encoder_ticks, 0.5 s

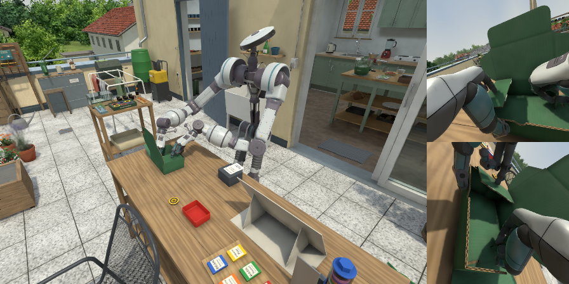R joints 28 42 -25 95 51 -55 -30, 695 -321 29, 23 -16 -96, 70 71 4, 0, tips 18 44 130, 28 62 134, 9 57 75. L joints 39 9 -62 101 -22 -83 86, 645 -163 89, 41 -20 -89, -88 -33 -34, 60, tips 20 -2 152, 21 -110 154, 9 -54 93. Torso joints 567. Base. Camera 1408 970 934, -62 -62 -49, -70 72 -2
2363,2530,1769,3132,2623,1421,1708,0,18,44,130,28,62,134,9,57,75,2487,2147,1342,3195,1802,1107,3032,60,20,-2,152,21,-110,154,9,-54,93,567,0,0,2048

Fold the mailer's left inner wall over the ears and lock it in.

2360,2521,1765,3108,2631,1436,1693,0,26,61,124,32,47,123,9,55,79,2530,2147,1372,3167,1972,1111,2923,46,22,-7,154,21,-107,155,9,-54,93,565,0,0,2048
